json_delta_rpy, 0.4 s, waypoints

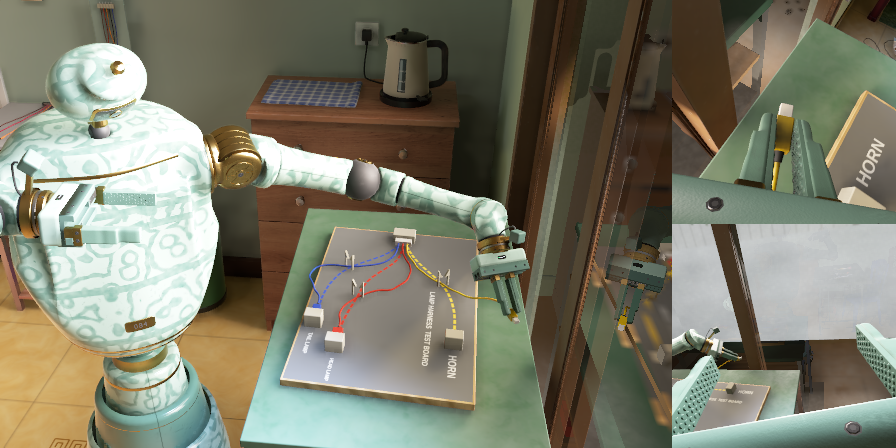R 430 5 553, 35 93 -7, 93 -35 10, 110. L 397 723 131, 75 -13 -65, -18 -98 -1, 14. Base. Camera 1304 -92 1043, -78 35 -52, 42 91 0

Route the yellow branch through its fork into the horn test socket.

{"right": {"position": {"x": -0.7, "y": -0.5, "z": 0.6}}, "left": {"position": {"x": -76.1, "y": -43.8, "z": -35.5}, "rotation": {"roll": 0.2, "pitch": -0.1, "yaw": -17.0}, "grip": 0.00}, "base": {"forward": 0.2, "left": -0.1, "turn_left": 0.0}}
